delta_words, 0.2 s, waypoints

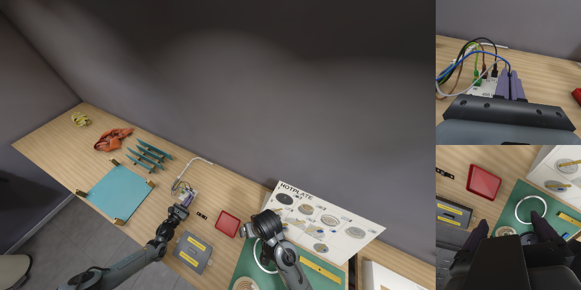R 149 706 64, 0 100 0, 99 0 14, 94. L -161 870 252, 47 19 86, 88 0 -48, 7. Base. Camera 918, 0 81 59, 100 0 0

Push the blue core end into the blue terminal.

R right 0 L down 6 tipnear 1 close 7 B500500500
